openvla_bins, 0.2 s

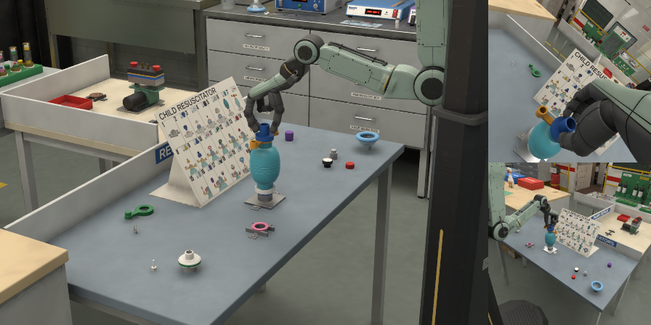R 58 -101 2190, 2 92 39, -91 -14 38, 29, tips 19 32 148, 30 80 149, 8 80 149, -13 48 76. Base. Camera 994, -2 -92 -39

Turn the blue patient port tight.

128 128 128 126 90 111 65 127 129 128 128 128 128 128 128 128 128 128 129 128 128 128
